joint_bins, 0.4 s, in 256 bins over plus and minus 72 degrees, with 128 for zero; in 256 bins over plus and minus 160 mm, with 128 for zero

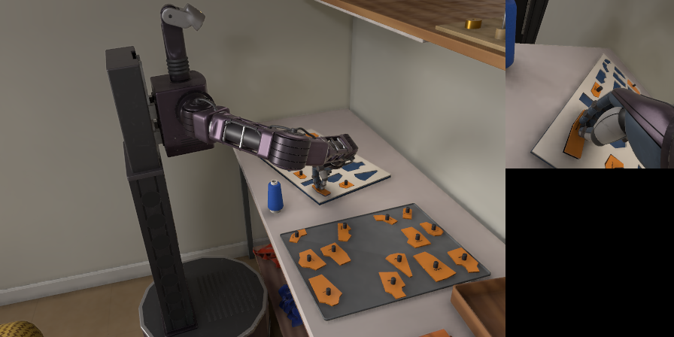R joints 88 63 -110 98 126 -57 -82, 420 -208 32, 0 1 -100, -16 99 1, 3, tips 13 31 105, 21 46 105, 6 48 105, -9 35 47, -18 35 43. Torso joints 569. Base. Camera -91 -1298 782, 22 84 -49, 95 -30 -8

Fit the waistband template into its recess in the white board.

127 128 128 128 128 128 127 0 128 128 128 128 128 128 127 127 127 128 129 127 128 128 128 128 128 128 128
